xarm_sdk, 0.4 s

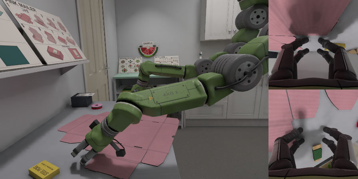R 683 -254 886, 33 -11 -94, 89 -28 35, 55, tips 18 -35 146, 18 35 146, -18 35 146, -18 -35 146. L 813 233 887, 67 -22 -71, 30 95 0, 24, tips 18 20 147, 18 -20 147, -18 -20 147, -18 20 147. Base. Camera 587 725 1215, 9 -97 -22, -100 -8 -4
right.set_servo_cartesian([683.4, -254.3, 886.5, 159.8, 0.0, 72.4])
right.set_gripper_position(369)
right.move_thumb(18.5, -35.4, 146.3)
right.move_index(18.4, 35.4, 146.1)
right.move_middle(-18.4, 35.4, 146.1)
right.move_ring(-18.4, -35.5, 146.2)
left.set_servo_cartesian([812.9, 233.2, 886.8, -179.6, 44.8, 162.5])
left.set_gripper_position(164)
left.move_thumb(18.3, 20.3, 146.8)
left.move_index(18.4, -20.1, 146.6)
left.move_middle(-18.4, -20.0, 146.7)
left.move_ring(-18.4, 20.0, 146.6)
base.move(0.0, 0.0, 0.0)

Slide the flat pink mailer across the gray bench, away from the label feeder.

right.set_servo_cartesian([675.2, -251.8, 885.3, 159.8, 0.2, 72.4])
right.set_gripper_position(376)
right.move_thumb(18.4, -36.2, 146.5)
right.move_index(18.4, 35.7, 146.2)
right.move_middle(-18.4, 35.7, 146.2)
right.move_ring(-18.4, -35.8, 146.2)
left.set_servo_cartesian([802.6, 235.0, 885.9, -179.6, 44.6, 162.5])
left.set_gripper_position(165)
left.move_thumb(18.4, 20.5, 146.9)
left.move_index(18.4, -19.6, 146.8)
left.move_middle(-18.4, -19.6, 146.8)
left.move_ring(-18.4, 20.3, 146.8)
base.move(0.0, -0.2, 0.0)
